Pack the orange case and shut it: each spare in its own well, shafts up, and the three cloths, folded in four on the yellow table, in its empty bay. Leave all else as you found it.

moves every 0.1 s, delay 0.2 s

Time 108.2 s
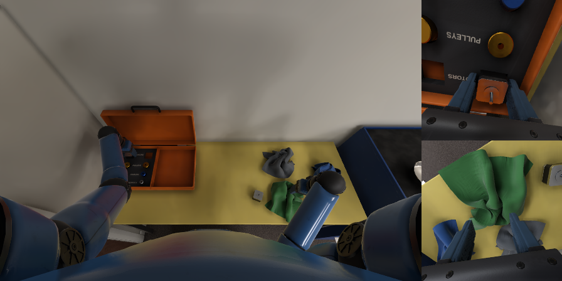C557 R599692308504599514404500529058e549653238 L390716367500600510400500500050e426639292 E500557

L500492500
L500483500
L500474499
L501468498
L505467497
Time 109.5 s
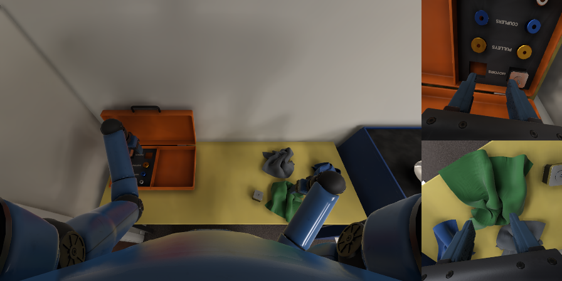C557 R599692308504599514404500529058e549653238 L409695360500599511400500504051e437647279 E500557

L542500486500503500500
L542499485500503500500
R501500499 L542499485500503499500
R507499498500501500500 L542499485500503499503
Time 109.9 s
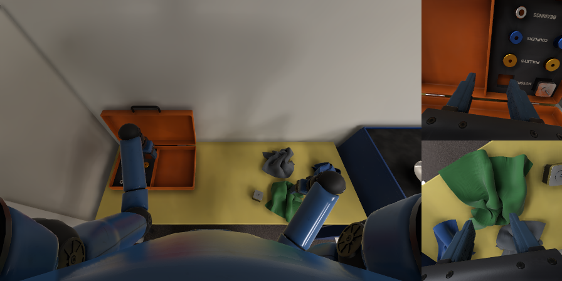C557 R599692308504599514404500529058e549653238 L428695353500599510400499509053e444651270 E500557

R514499496500502500500 L541499486500503500500
R521498494500504500500 L541500486500503500500
R525498492500505500500 L542500486500503499500
R527498491500504500500 L542499486499503499500
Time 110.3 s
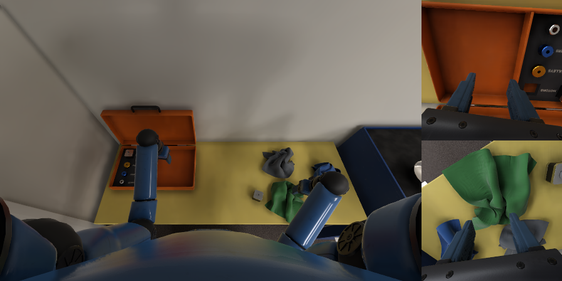C557 R602692307504599514405500530058e549653240 L446695347501599510401499513056e448652263 E500557

R526497492500504500500 L542499485499503499500
R520498493500503499500 L542499486500503499500
R514499495500502499500 L541499486500503499503
R507499498 L541499485500504500500
